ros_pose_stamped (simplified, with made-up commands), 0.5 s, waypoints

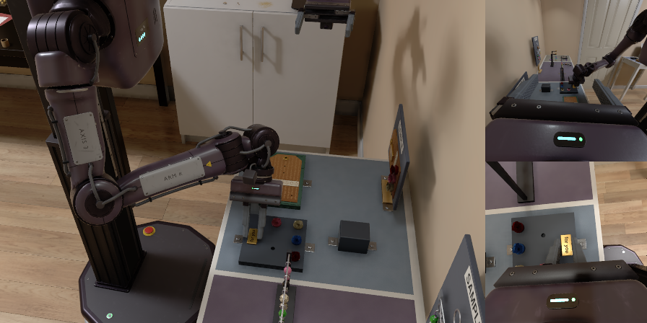R 425 -241 31, 2 -53 -85, -100 -5 0, 21. L 514 174 324, -3 -100 -7, -100 3 -5, 110. Camera 572 -943 893, -17 72 -67, 98 22 -2
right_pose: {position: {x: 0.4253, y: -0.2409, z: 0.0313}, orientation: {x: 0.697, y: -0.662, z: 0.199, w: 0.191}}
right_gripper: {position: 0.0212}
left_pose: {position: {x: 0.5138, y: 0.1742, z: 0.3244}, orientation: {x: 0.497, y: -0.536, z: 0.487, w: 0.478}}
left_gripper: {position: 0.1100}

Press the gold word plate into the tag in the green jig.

right_pose: {position: {x: 0.4253, y: -0.2404, z: 0.0425}, orientation: {x: 0.697, y: -0.662, z: 0.199, w: 0.191}}
right_gripper: {position: 0.0001}
left_pose: {position: {x: 0.5138, y: 0.1740, z: 0.3245}, orientation: {x: 0.497, y: -0.536, z: 0.487, w: 0.478}}
